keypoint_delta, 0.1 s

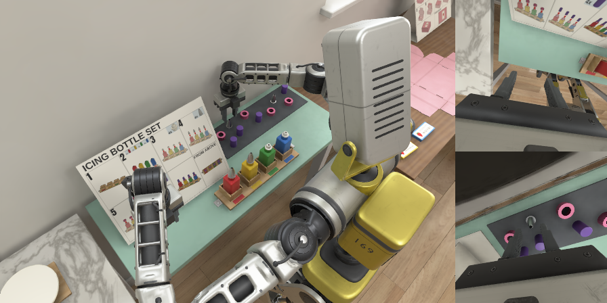R 10 881 860, 0 100 0, 83 0 56, 37. L -161 754 344, -1 100 0, 74 0 67, 57. Base. Camera 947, 0 79 61, 100 0 0

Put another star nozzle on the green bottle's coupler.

R500502501498499500498499500 L500500500 B500500500
